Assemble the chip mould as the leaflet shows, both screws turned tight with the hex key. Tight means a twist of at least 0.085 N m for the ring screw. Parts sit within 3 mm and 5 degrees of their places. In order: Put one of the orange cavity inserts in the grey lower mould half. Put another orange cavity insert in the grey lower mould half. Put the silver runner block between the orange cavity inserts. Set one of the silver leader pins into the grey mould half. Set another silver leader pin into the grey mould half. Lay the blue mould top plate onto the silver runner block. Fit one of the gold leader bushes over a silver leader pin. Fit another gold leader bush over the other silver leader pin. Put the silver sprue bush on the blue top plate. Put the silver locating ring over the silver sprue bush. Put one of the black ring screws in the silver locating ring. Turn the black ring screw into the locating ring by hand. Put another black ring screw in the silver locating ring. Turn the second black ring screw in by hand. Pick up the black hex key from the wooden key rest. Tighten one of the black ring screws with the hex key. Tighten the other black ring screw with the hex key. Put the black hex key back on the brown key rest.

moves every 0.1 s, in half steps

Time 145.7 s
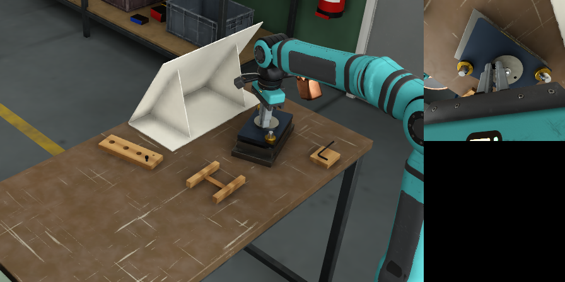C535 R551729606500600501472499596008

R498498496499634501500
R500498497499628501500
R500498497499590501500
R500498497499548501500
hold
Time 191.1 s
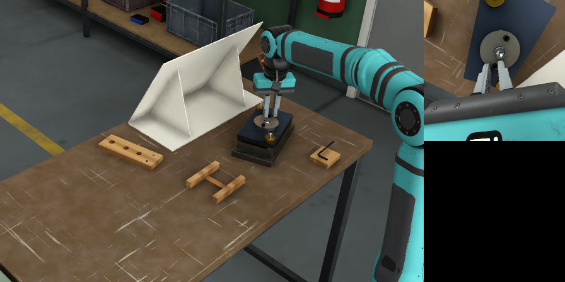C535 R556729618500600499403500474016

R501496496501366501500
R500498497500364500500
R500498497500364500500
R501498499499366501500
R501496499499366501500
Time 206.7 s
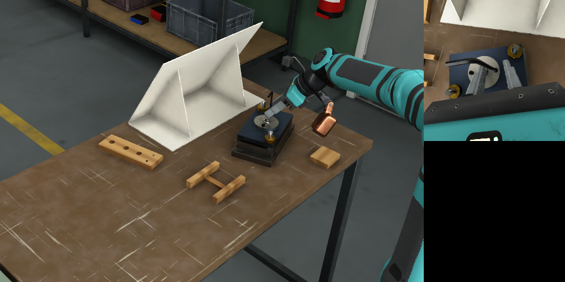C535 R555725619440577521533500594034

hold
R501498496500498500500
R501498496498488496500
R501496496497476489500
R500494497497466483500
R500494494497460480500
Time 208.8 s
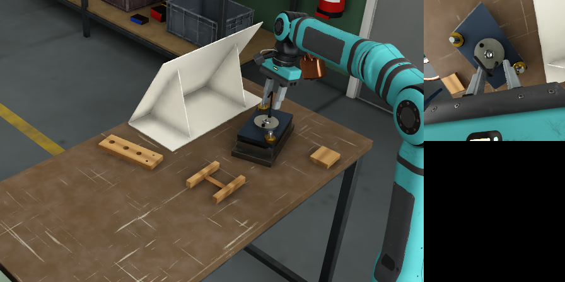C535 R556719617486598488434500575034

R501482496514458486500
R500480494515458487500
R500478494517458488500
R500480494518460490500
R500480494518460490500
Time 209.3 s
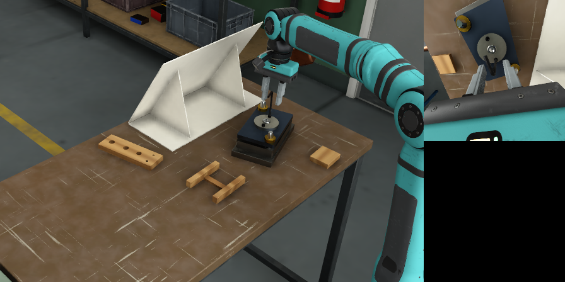C535 R556715616498600497414500551034

R500482497517464491500
R500484497515468493500
R500488497510480496500
hold
hold
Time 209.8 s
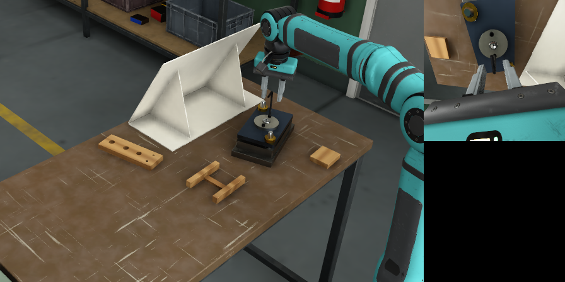C535 R556713616503600506405500532034

hold
R500496497501506501500
R498496496503512500500
R498496496504516498500
R498498496504514498500
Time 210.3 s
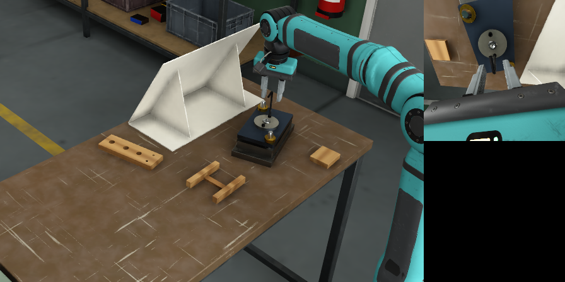C535 R555713616503600508408500538034

R498498496503510500500
hold
hold
R500498497500500500495
hold
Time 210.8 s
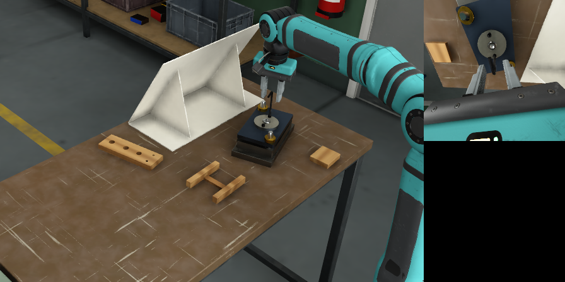C535 R555713616504600508409500541029

hold
R501498499500500500495
hold
R501498499500500500495
hold
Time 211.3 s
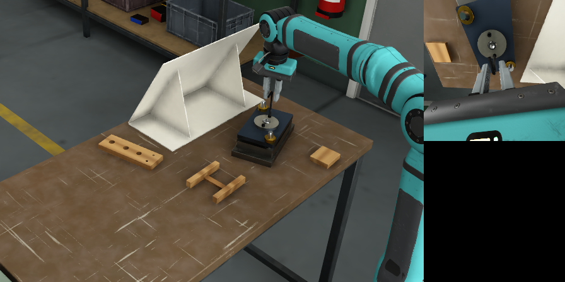C535 R555713616504600508409500541019

R500496497500500500495
hold
R500496497500500500495
hold
R501498496500500500497
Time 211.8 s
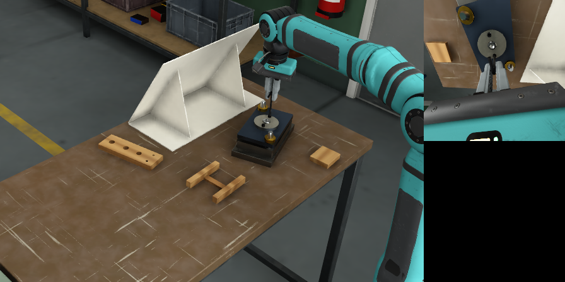C535 R555713616504600508409500541004

hold
R501498496500500500497
hold
hold
R500498497500500500504
hold
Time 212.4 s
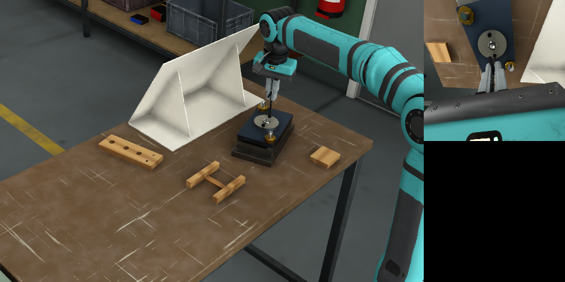C535 R555713616504600508409500541004

hold
hold
hold
R504498504490500504500
R506498508482502510500
R506498511482516510500
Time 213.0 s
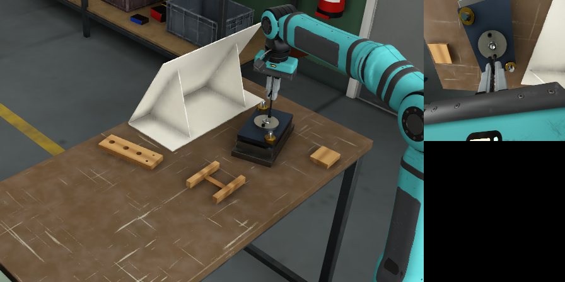C535 R556713617500600501409500542005

R504498507490532504500
R501498501497544500500
R499498499500548500500
R500498497500550500500
R500498497500550500500
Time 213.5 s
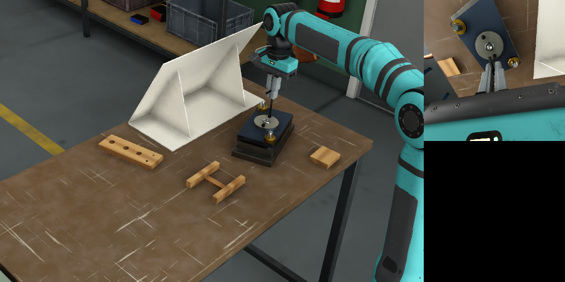C535 R556712617499600499427500568005

R501498499500550500500
R500498500500550500500
R500498500501550499500
R500498500501548499500
R500498497501534499500
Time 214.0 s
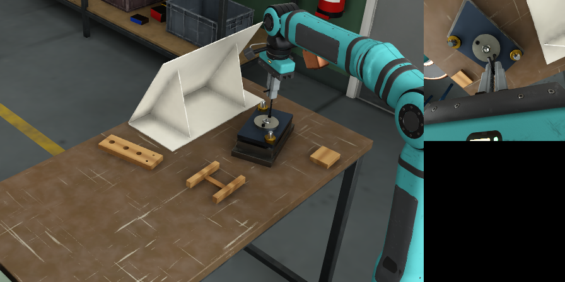C535 R556712618499600500456500590005

hold
hold
hold
hold
R501498499500516500500
R501498499500530500500
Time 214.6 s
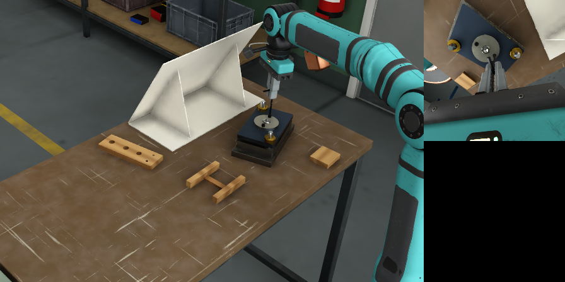C535 R556712618499600500463499593005

R501498499500542500500
R501498499499542499504
R500498497499532499500
R500498497499518499504
hold
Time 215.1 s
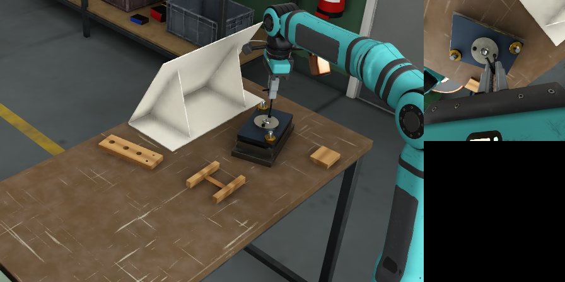C535 R556713618499600500484499599006

R500498497499502501504
hold
hold
hold
R500498497499490499500
R500498497499480499500
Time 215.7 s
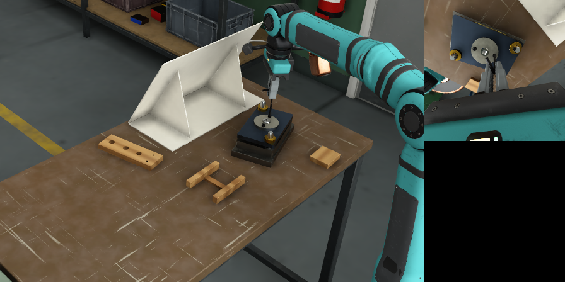C535 R556713618499600500483499599006

R500498497499472499500
R501498496500470500500
R501498496500468500500
R501498496500468500504
R500496497500478500500
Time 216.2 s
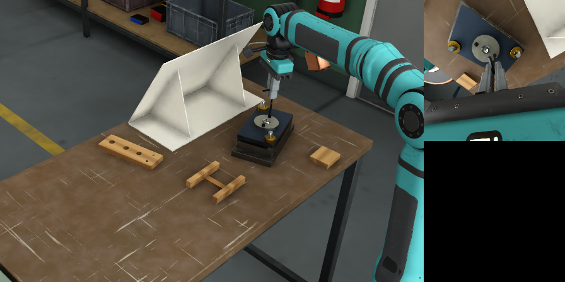C535 R556713618499600500461500592005

R500492497
R500486497
R500478494501496501500
R495468482501482501500
R488462463500468500500
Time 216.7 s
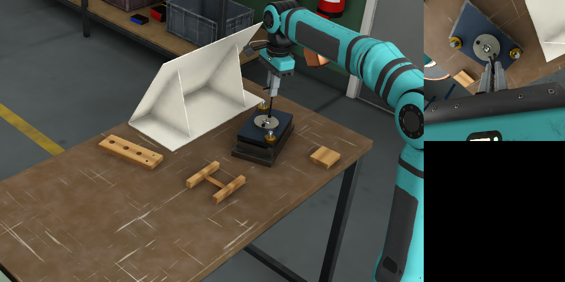C535 R555710617499600500454500589005

R479462441500456500500
R474470428500448500500
R480480442499426501500
R489490468499400501500
R497496489499382501500
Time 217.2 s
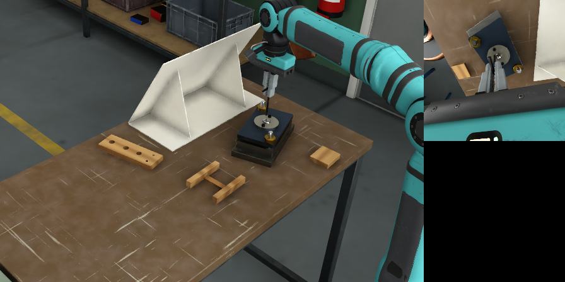C535 R551704606499600499419500559005

R500498497500374500500
R503496497501374501500
R503496497501374501500
R501498499501374501500
R500498497500374500500
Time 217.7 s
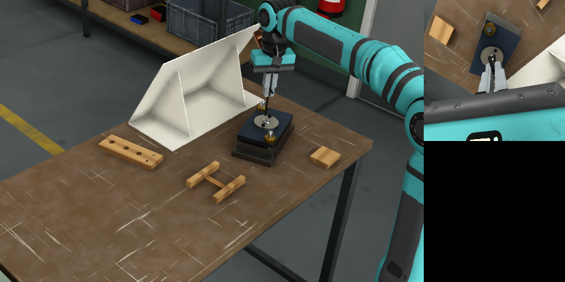C535 R551704606500600499405500469005

R500498497500372500500
R500496497500372500500
R501496499500372500500
R501496499500374500500
R501498499499374501500
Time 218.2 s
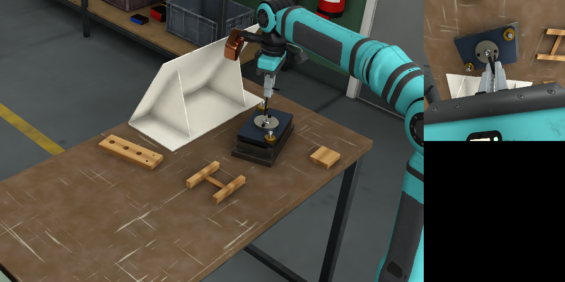C535 R551704606502600500470500405005

R500498497499374501500
R501498499499372501500
R501498499500380500500
R501498499500414500500
hold
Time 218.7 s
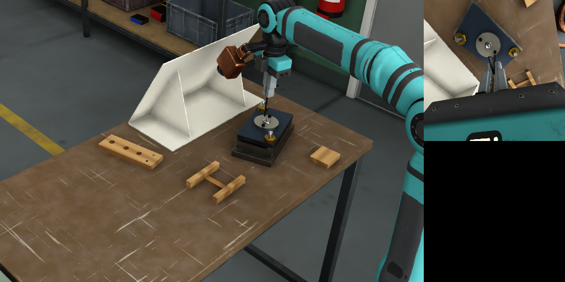C535 R551705606501600501554500416005

hold
hold
hold
R501512496
R500526494
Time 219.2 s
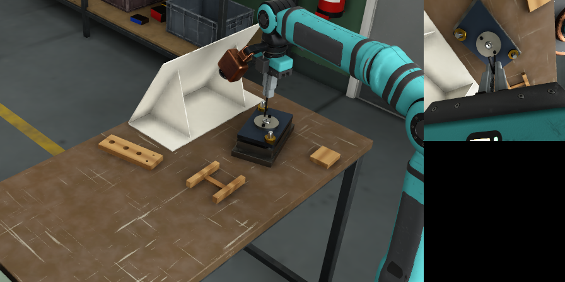C535 R551706606501600500559500419005

R500534494
R500530497
R501520499
R501512499
R500506497
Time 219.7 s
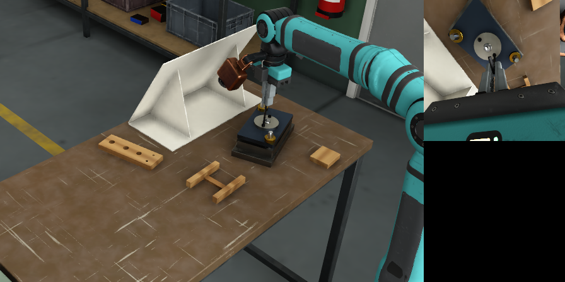C535 R551711606501600500559500419005

R500504497500502500500
R500502497500516500500
R500500497500532500500
R501500496500544500500
R500498494500548500500
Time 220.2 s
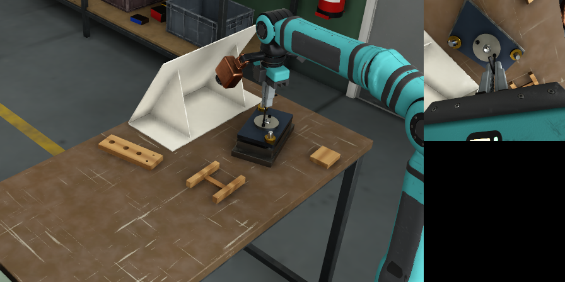C535 R551712606501600500543500410005

R503498494500548500500
R503498494500548500500
R503498494500548500500
R503498497500550500500
R503498497500550500500
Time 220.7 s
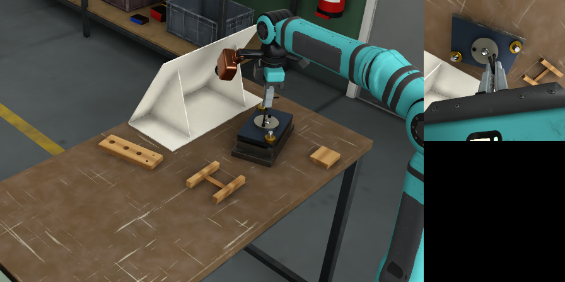C535 R551712606501600500508500400005

R501498499500550500500
R500496497500548500500
R498496496501548499500
R500496494501548499500
R500498494500544500500
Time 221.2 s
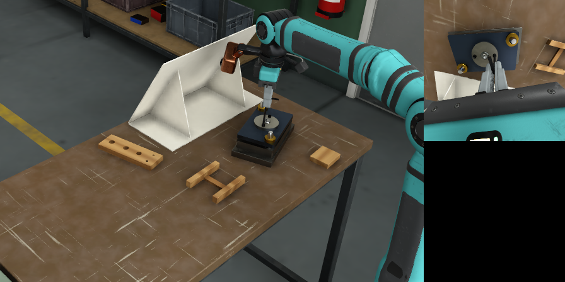C535 R551712605501600500472500404005

R501498496500522500500
R500500497500498500500
R501500499500486500500
hold
hold
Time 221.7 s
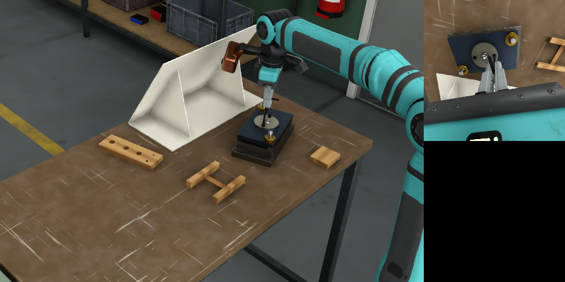C535 R552712605501600500471500404005

R500500497
hold
hold
R500498497500514500500
R500498497500526500500
R501498496500536500500
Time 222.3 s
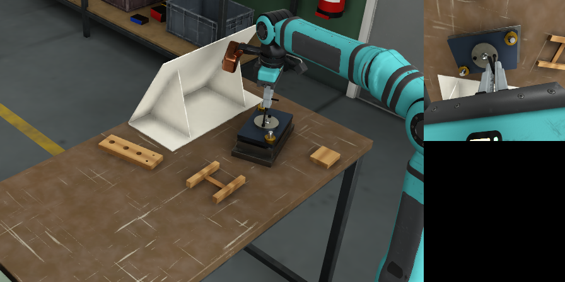C535 R551712605501600499466500406005

R501498496501538501500
R501498496501540501500
R500498497500538500500
R500498497501528499500
R500498497501516499500
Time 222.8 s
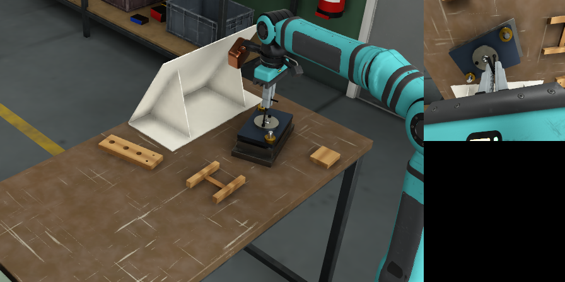C535 R551713605501600499443499418005

hold
hold
hold
R500498497500516500500
R500498497500530500500
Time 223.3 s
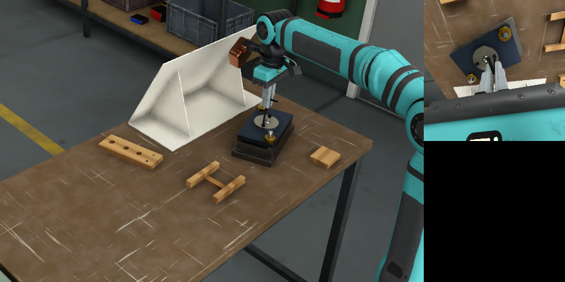C535 R551713605501600499438499422005

R500498497500542500500
R500498497503544500504
R500498497503532500500
R500498497503518500504
R500498497501506499504
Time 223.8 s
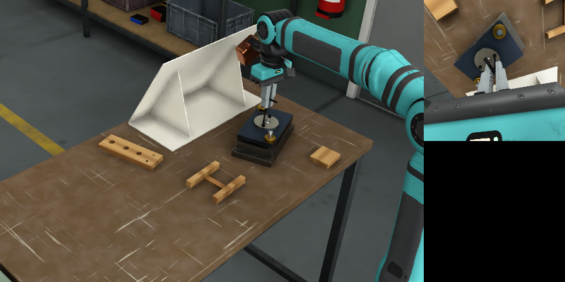C535 R551713605500600499422499437007

hold
hold
hold
hold
R503498497500488500500
R503498497500474500500
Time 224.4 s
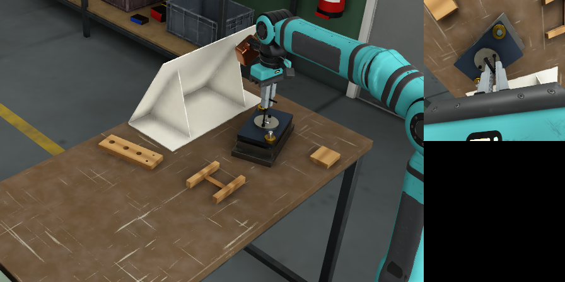C535 R551713605501600499423500436007

R503498497501464499500
R503498497501462499500
R503498497501460499500
R504498498500462500504
R501498499500472500500
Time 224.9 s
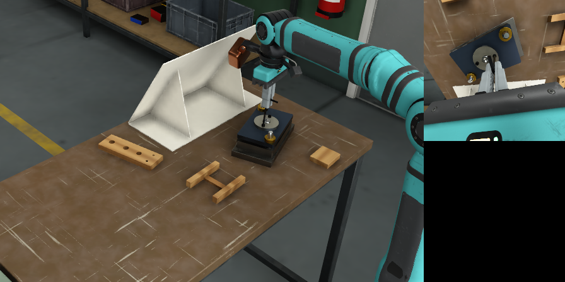C535 R551713605501600499444500417005

R501498499500486500525
R500498497500496500500
hold
hold
R501498499500502500500
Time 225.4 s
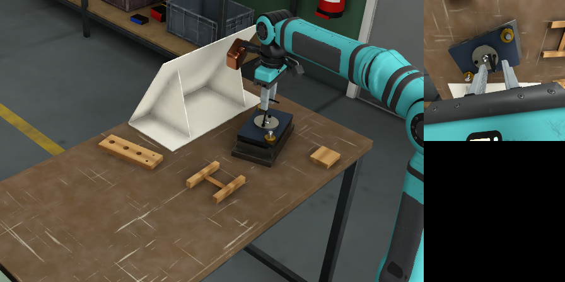C535 R551713605501600499449500414030

R501504499497512497500
R501508499494524492500
R500514497491534489500
R500514497488540486500
R500516497488542486500
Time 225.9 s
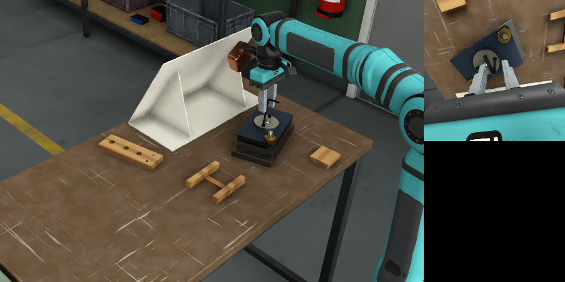C535 R551715605507600493433499426030

R501516499486542486500
R500514497487542488500
R500514497486542489500
R500512497486542489500
R500512497484542490500
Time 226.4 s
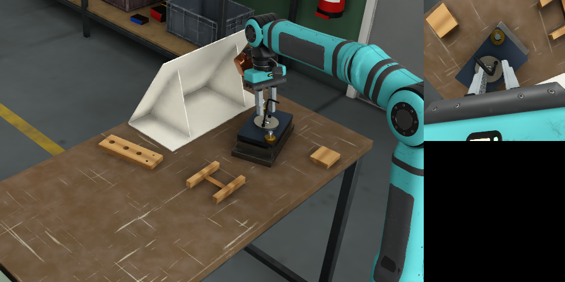C535 R551719605511597480413500451030

R500512497483540492500
R500512497481540493500
R501510496483542495500
R500510497483542495500
R498508496482542496500
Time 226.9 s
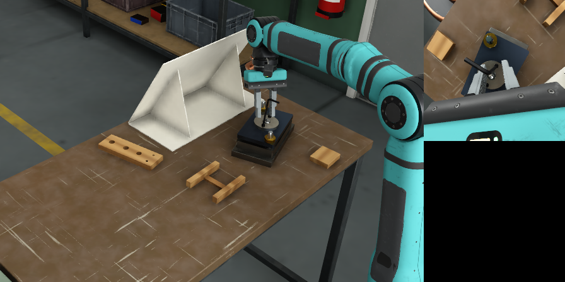C535 R551722605507593464402500480030

R498508496480542498500
R499508499482542499500
R500508497482542499500
R498506496483542500500
R498506496482542502500
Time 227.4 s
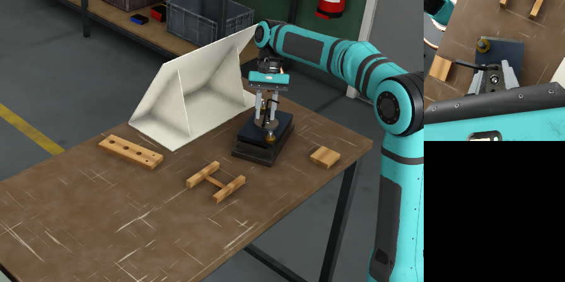C535 R551724605495587451401500511030

R497504497482540505500
R499504499482540505500
R499504499483542506500
R500502497483542506500
R500500497486538506500
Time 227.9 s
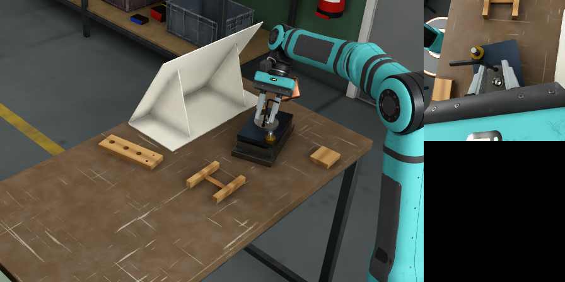C535 R550725605475580445409500541030

R500498497489530506500
R499498499493520504500
hold
hold
hold
R501498496500500500470
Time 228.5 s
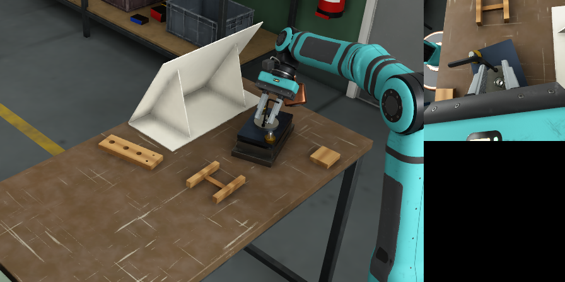C535 R550725605467576445414500551030

hold
hold
hold
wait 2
R500488497
R503478497501500499500
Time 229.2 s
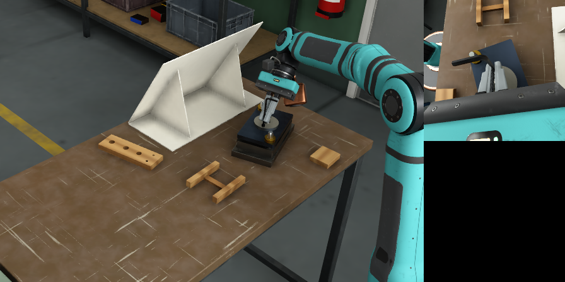C535 R550725605467576445414500551004

R513474498511500494500
R525478499520502488500
R542488499531502482500
R551498499535504478500
R558506500539504476500
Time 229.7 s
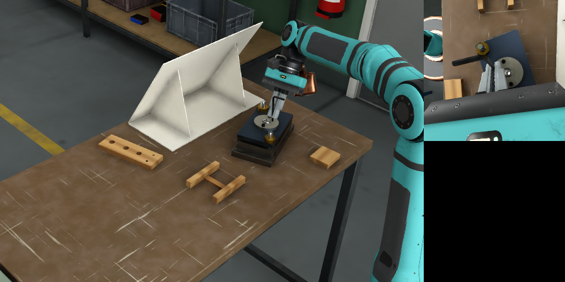C535 R557722605475588459415500553004

R559510499540504475500
R561512500540504475500
R561512500539504474500
R561514500539504474500
R559514499539504474500
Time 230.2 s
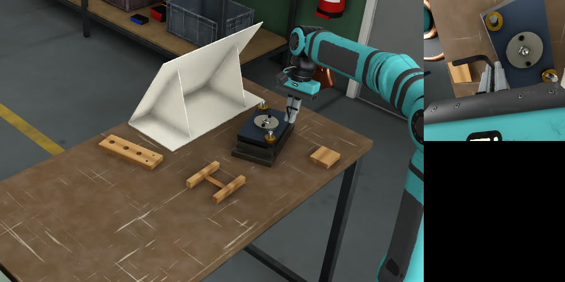C535 R570725606491599487417500555004

R559514499540504472500
R561512500540504472500
R561512500538504472500
R561514500538506472500
R559516499538506472500
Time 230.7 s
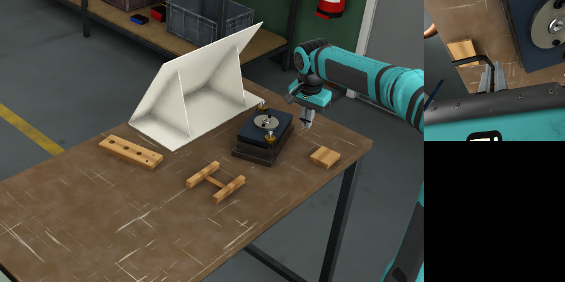C535 R583729606511598514419500558004

R559516499539506471500
R559516499538504472500
R557518499538504472500
R554522499536504471500
R551524499536504471500
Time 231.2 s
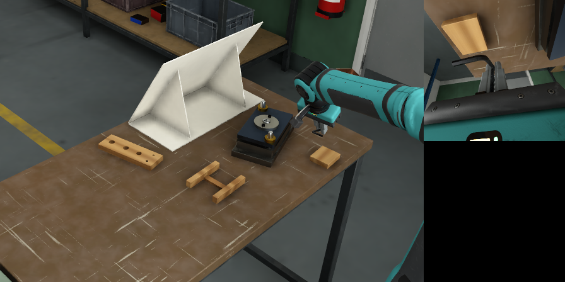C535 R595733606531587539421500561004

R547528500536504471500
R541532500536504471500
R530532501533504474500
R520534500526502478500
R510532498517502485500
